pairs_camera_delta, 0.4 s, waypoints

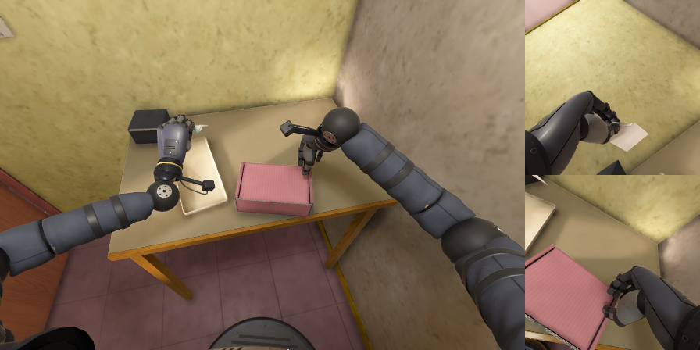R 118 -24 677, -10 74 67, -2 -67 74, 21, tips 15 29 124, 21 65 125, 4 65 125, -13 65 122, -28 68 109. L -207 -134 678, 2 -47 88, -7 88 47, 0, tips 15 -42 124, 21 -53 125, 4 -53 124, -13 -51 121, -27 -51 110. Base. Head 3 52. Camera 1443, 0 -61 -79

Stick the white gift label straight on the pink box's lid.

R: position x=+0 y=+0 z=+0 grip=+1 thumb thumb_x=+0 thumb_y=+0 thumb_z=+0 index index_x=+0 index_y=+0 index_z=-1 middle middle_x=+0 middle_y=+0 middle_z=+0 ring ring_x=+0 ring_y=+1 ring_z=+0 little little_x=+0 little_y=+1 little_z=+0 | L: position x=+132 y=+60 z=-42 rotation rx=-0.1 ry=+1.4 rz=+5.3 thumb thumb_x=+2 thumb_y=-6 thumb_z=-2 index index_x=+0 index_y=+6 index_z=-3 middle middle_x=+0 middle_y=+2 middle_z=-1 ring ring_x=+0 ring_y=+0 ring_z=+0 little little_x=+0 little_y=-1 little_z=+0 | base forward=+0 left=+0 turn_left=+0.0
